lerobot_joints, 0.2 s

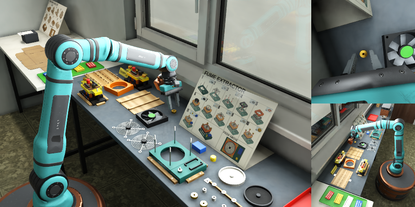R joints -19 12 103 -16 67 -81, 727 164 46, 7 -24 -97, -96 -27 0, 38. Base. Camera 180 -1197 894, 27 83 -49, 95 -32 -2
{"j1.pos": -18.5, "j2.pos": 11.8, "j3.pos": 102.8, "j4.pos": -15.9, "j5.pos": 66.6, "j6.pos": -80.8, "grip.pos": 34, "forward.pos": 0.0, "left.pos": 0.0, "turn_left.pos": 0.0}

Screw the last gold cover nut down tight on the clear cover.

{"j1.pos": -18.5, "j2.pos": 11.9, "j3.pos": 102.9, "j4.pos": -16.0, "j5.pos": 66.3, "j6.pos": -80.9, "grip.pos": 34, "forward.pos": -0.1, "left.pos": 0.0, "turn_left.pos": 0.0}
